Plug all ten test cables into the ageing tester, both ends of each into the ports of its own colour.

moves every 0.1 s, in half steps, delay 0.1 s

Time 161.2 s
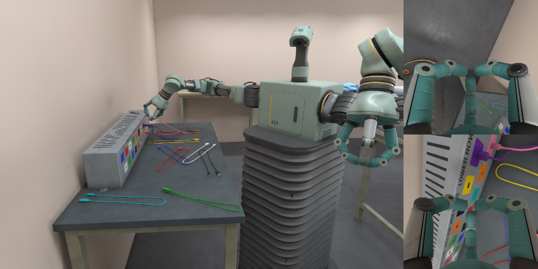C518 R430583578441580513578560480012t500486632i512507632m488507632e511548622 L585558365480593468451462422013t500514632i512493632m488493633e662528378

R503484362499512496500
R503484362499514496500e404486390 Le498500498
R501482361499514496500e411474383
R501482363499514496500e420460378
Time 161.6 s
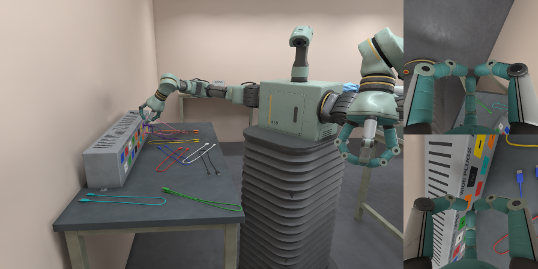C518 R430581551445582517577558473013t500486632i512507632m487507633e490546601 L585558365480593468451462422013t500514632i512493632m488493633e662528378

R501482363499514496500e430452370
R503482364499514496500e441442367
R502482367499514496500e453434365
R501484379499514496500e466438371
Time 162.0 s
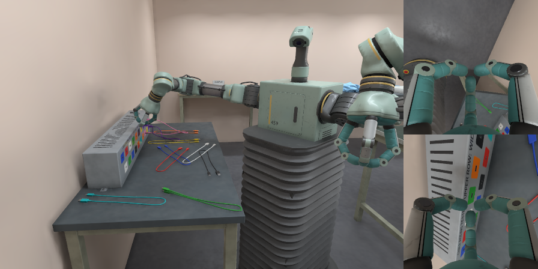C518 R429578531448583521576556468013t500486632i512507632m487507633e481540585 L585558365480593468451462422013t500514632i512493632m488493633e662528378

R501484393499512496500e478444384
R502488413498510498500e487456403
R503490433498508498500e493466422
R500492460
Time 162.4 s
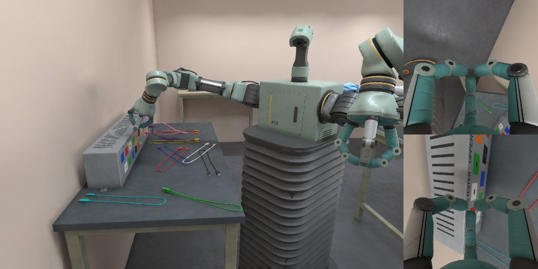C518 R429576509452584525574554461013t500486632i512507632m487507633e477528562 L585558365480593468451462422013t500514632i512493632m488493633e662528378

hold
hold
hold
hold
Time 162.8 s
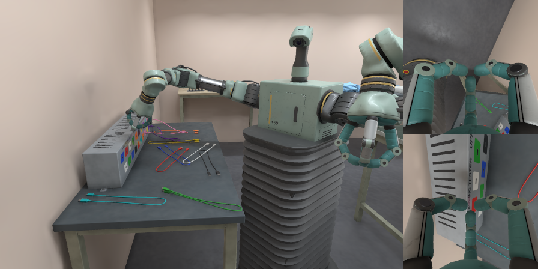C518 R430575506453584526574554460013t500486632i512507632m487507633e477527559 L585558365480593468451462422013t500514632i512493632m488493633e662528378

hold
R501500504
hold
R501500506
R501498504
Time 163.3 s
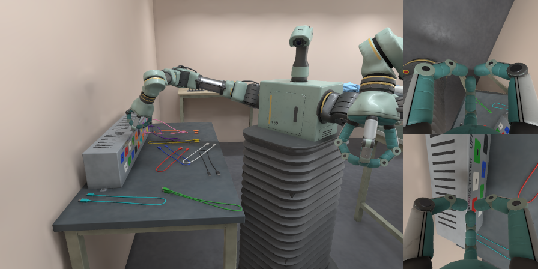C518 R429576506453584525574554460013t500486632i512507632m487507633e476527559 L585558365480593468451462422013t500514632i512493632m488493633e662528378

hold
hold
B500500499
B501504493
B503511481
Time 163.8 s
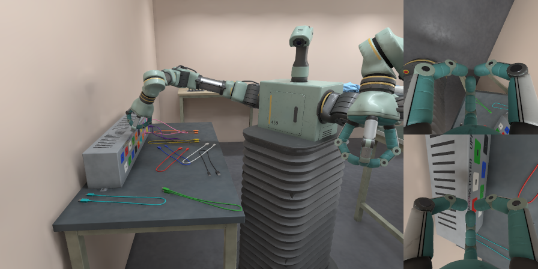C518 R429576506453584525574554460013t500486632i512507632m487507633e477527559 L585558365480593468451462422013t500514632i512493632m488493633e662528378

B506519467
B509525454
B512531443
B514537434
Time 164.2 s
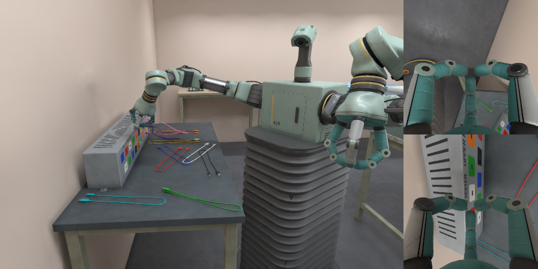C518 R432576515455584529571554454013t500486632i512507632m487507633e483527563 L575557362477593470444462426013t500514632i512493632m488493633e653528367

B515540427
B515542423
B516542421
B516542423
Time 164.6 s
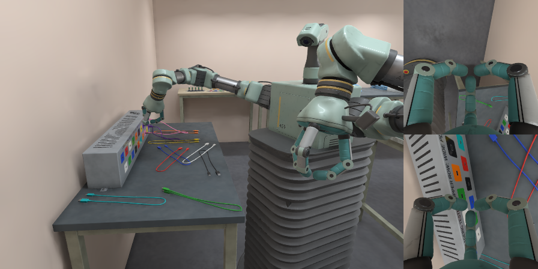C518 R441576533462584538560554440013t500486632i512507632m487507633e501527570 L549558354472593476430462439013t500514632i512493632m488493633e627528344

B515539427
B513536434
B511531443
B509525455
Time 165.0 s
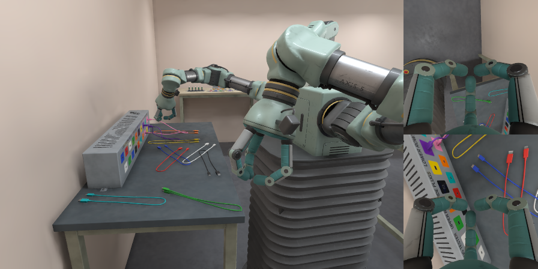C518 R454576550471584545546554429013t500486632i512507632m487507633e521527574 L522558352467593482419463455013t500514632i512493632m488493633e596528326

B506518468
B503510482
hold
hold
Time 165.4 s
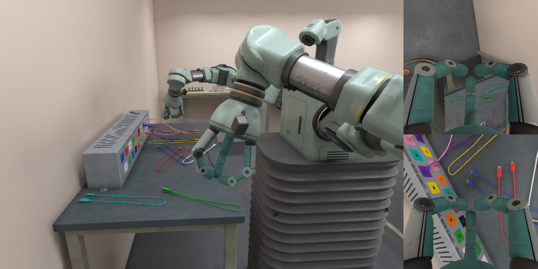C518 R461576557475584548538554425013t500486632i512507632m487507633e531527575 L509558353465593486415463464013t500514632i512493632m488493633e580528320

hold
hold
hold
hold
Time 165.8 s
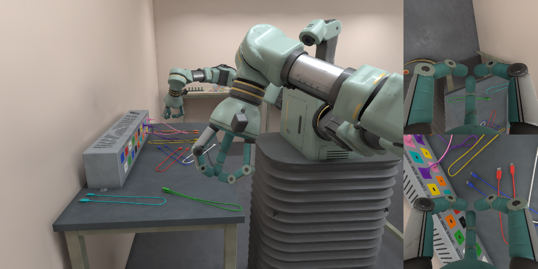C518 R461576558475584548538554425013t500486632i512507632m487507633e530527574 L509557354465593485415462464013t500514632i512493632m488493633e580528320

hold
hold
hold
R482498515
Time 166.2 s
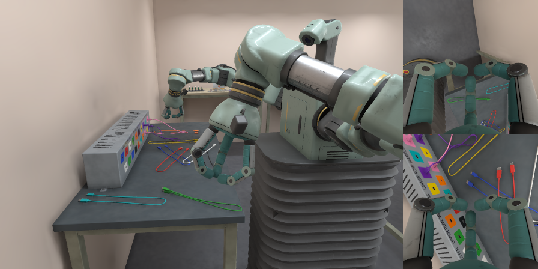C518 R461576557475584548538554425013t500486632i512507632m487507633e530527574 L509558353465593486415462464013t500514632i512493632m488493633e580528320

R459500528e485498482
R431512544e474506471
R418528552
R424562547
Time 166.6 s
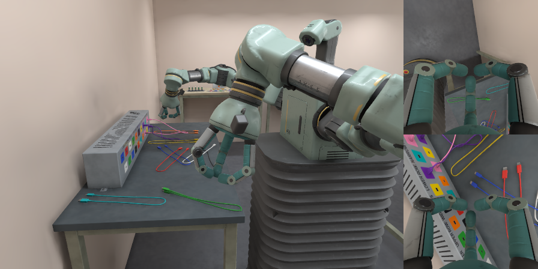C518 R455576561476584548538554425013t500486632i512507632m487507633e528527572 L509558353465593485415462464013t500514632i512493632m488493633e580529320

R441594539
R467618523
R486626512
R499620504
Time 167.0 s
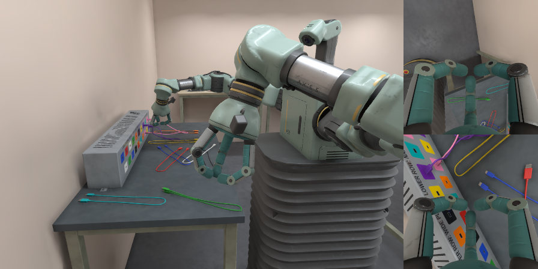C518 R444590568476585548538553425013t500485632i512507632m487507633e523536568 L509558353465593485415462464013t500514632i512493632m488493633e580528320

R502610502
R502590502
R502570500500498500500
R502540500
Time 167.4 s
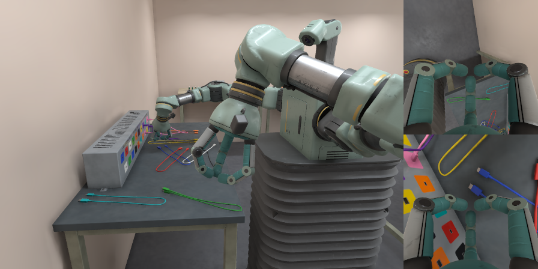C518 R443610569476584548538554425013t500486632i512507632m487507633e522548568 L509558353465593485415462464013t500514632i512493632m488493633e580528320

hold
hold
hold
hold
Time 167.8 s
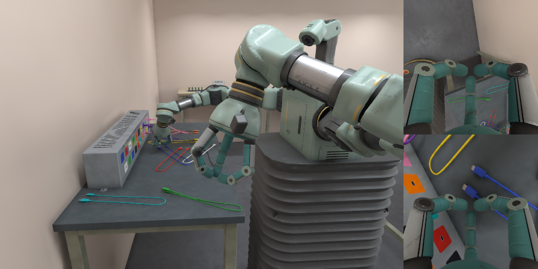C518 R443615568475584548539554425013t500486632i512507632m487507633e521551568 L509558353465593486415462464013t500514632i512493632m488493633e580528320

hold
R501510510500496500500
R502522518500492500500
R503534522500490500500
R502536518500490502500
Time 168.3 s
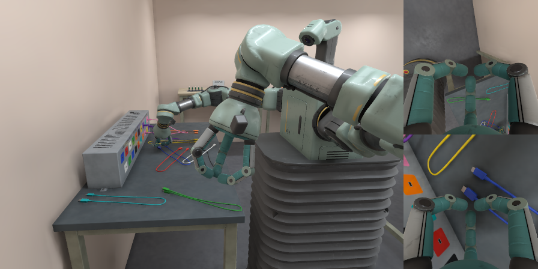C518 R443619570474584547542554427013t500486632i512507632m487507633e522553569 L509558353465593486415462464013t500514632i512493632m488493633e580528320

R502532512500492502500
R501524506t500504500i497498501m504498500
R502516500t500505500i496498501
R502510498i496498500m505497500
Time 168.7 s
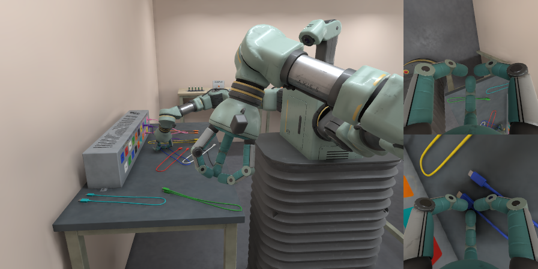C518 R443623572472584546544554428010t500487632i512507633m489506633e523556570 L509558353465593485415462464013t500514632i512493632m488493633e580528320

R504508497t500505500i495498500m505498500
Rt500504500i495498500m505498500
R504508499t500499500i499501500m505498500
R504508499t500499500m506497499
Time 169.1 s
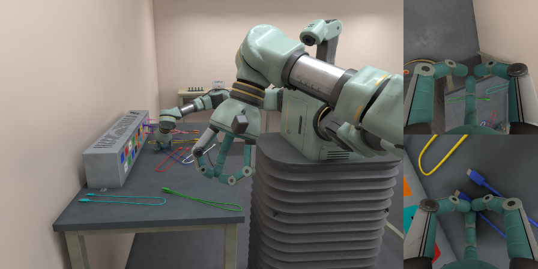C518 R443624571471584546544554428001t500492633i509503634m493503634e523556570 L509558353465593486415462464013t500514632i512493632m488493633e580528320

Rm506498499
Rm506498499
Rt500507495i490497493m510496491
Rt500514489i481492484m519491481
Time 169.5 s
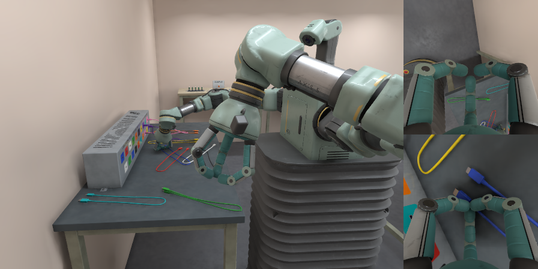C518 R443624571471584546544554428000t500490633i509502632m495501634e523556570 L509558353465593486415462464013t500514632i512493632m488493633e580528320

R505502503t500519484i475489475m524488471
R503498504i476489477m525488473
Rt500518485
R502496502
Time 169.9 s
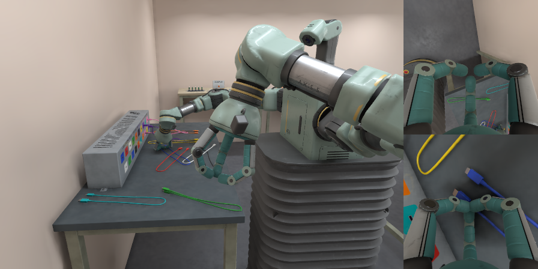C518 R443624571472584546544554428000t500492632i508501631m494500633e523556570 L509558353465593486415462464013t500514632i512493632m488493633e580528320

R502494502t500518485
R502492502i476489477
R502490502
R502488502
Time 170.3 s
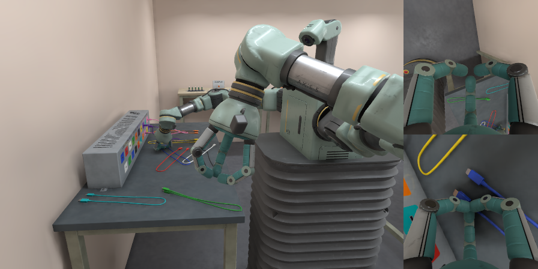C518 R443624571472584546544554428000t500492632i507501631m494500633e523556570 L509558353465593485415462464013t500514632i512493632m488493633e580528320

R502482502t500518484
R502474500
R502466500
R502464500
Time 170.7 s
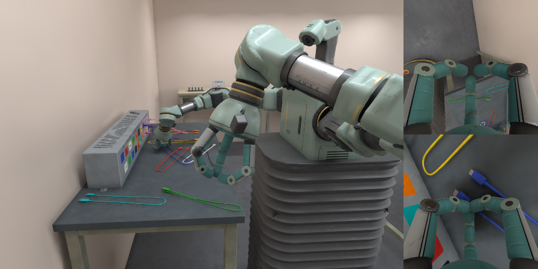C518 R443620571472584546544554428000t500492632i507501631m494500633e524554571 L509558353465593485415462464013t500514632i512493632m488493633e580528320

R502466502
R502474502
hold
hold
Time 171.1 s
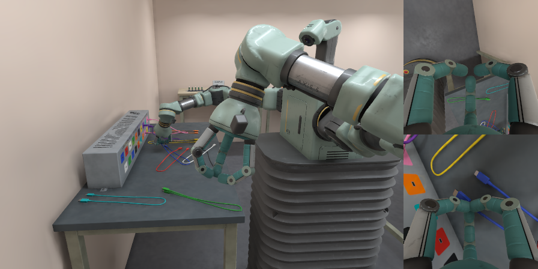C518 R443616571472584546544554428000t500492632i507501631m494500633e524552571 L509558353465593485415462464013t500514632i512493632m488493633e580528320

R502496500
hold
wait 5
R505496477500492500500
R506496453500482500500
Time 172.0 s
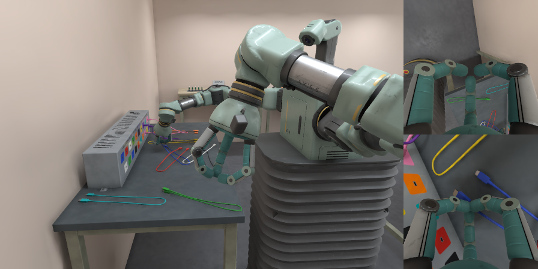C518 R443615570471584546544554428000t500492632i507501631m494500633e524551571 L509558353465593485415462464013t500514632i512493632m488493633e580528320

R509494420500472500500
R510494400502466502500
R512494383502462502500
R513494375502460502500
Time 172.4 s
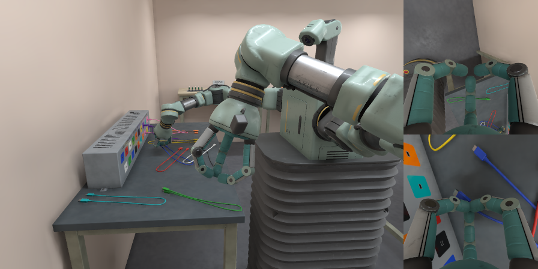C518 R444615555463584541556555438000t500492632i507501631m494500633e523550570 L509558353465593485415462464013t500514632i512493632m488493633e580528320

R512492371500460500500
R512492371500460500500
R510492371500460502500
R510492371500460502500
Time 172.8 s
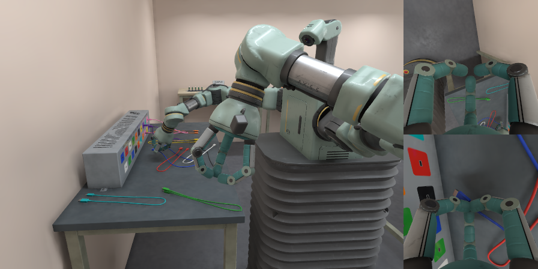C518 R446614532454583531569556454000t500492632i507501631m494500633e519550565 L509558353465593485415462464013t500514632i512493632m488493633e580528320

R510492371500460502500
R510492371500460502500
R508488372500460502500e470496446
R504482372500460502500e472492441
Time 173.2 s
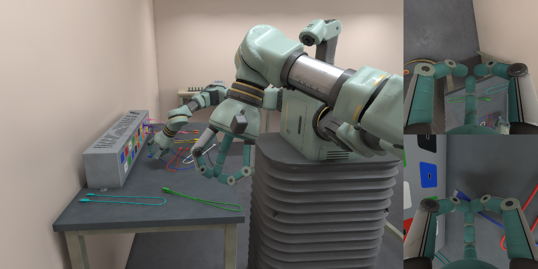C518 R446613512448582521577557469000t500492632i507501631m494500633e516550559 L509558353465593486415462464013t500514632i512493632m488493633e580528320

R497472375498460502500e471486435
R489462380498460502500e473488435
R480446398498460502500
R471436419500462502500
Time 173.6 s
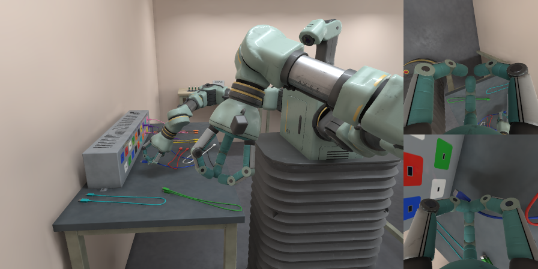C518 R445607488443582507581558491000t500492632i507501631m494500633e510547546 L509558353465593486415462463013t500514632i512493632m488493633e580529320

R465436448500472502500
R461448469500484502500
R464466487
R469482494
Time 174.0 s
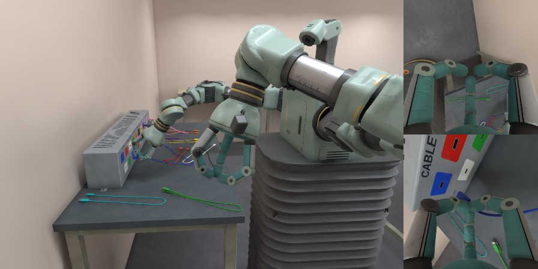C518 R438598480442581500581558501000t500492632i507501631m494500633e508543541 L509558353465593486415462464013t500514632i512493632m488493633e580528320

R480492501
hold
hold
R502498502
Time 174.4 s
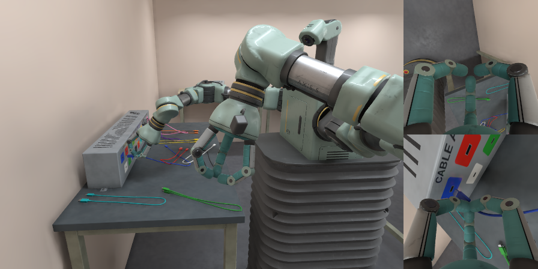C518 R435598480442581500581558501000t500492632i507501631m494500633e508543540 L509558353465593486415462464013t500514632i512493632m488493633e580528320

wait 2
R498498502
R494498501
R492498501
R492498501
